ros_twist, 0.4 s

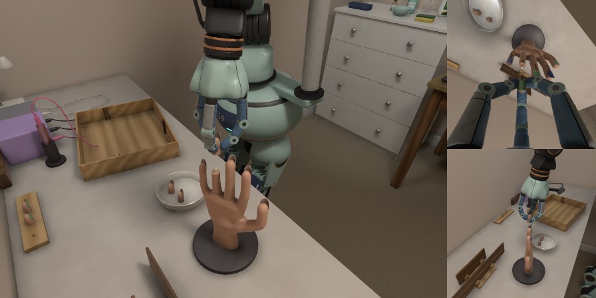R 380 375 284, 17 8 -98, -12 99 6, 9, tips 0 -13 146, 13 7 146, -8 6 145. Base. Camera 610 724 579, -47 -66 -59, -81 58 -1

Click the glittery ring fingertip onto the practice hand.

twist: {linear: {x: 0.000, y: 0.000, z: 0.000}, angular: {x: 0.00, y: 0.00, z: 0.00}}
gripper: {position: 0.007}
thumb: {thumb_x: 0.000, thumb_y: -0.006, thumb_z: 0.005}
index: {index_x: 0.007, index_y: 0.004, index_z: 0.009}
middle: {middle_x: -0.011, middle_y: 0.003, middle_z: 0.012}
cmd_vel: {linear: {x: 0.000, y: 0.000}, angular: {z: 0.000}}
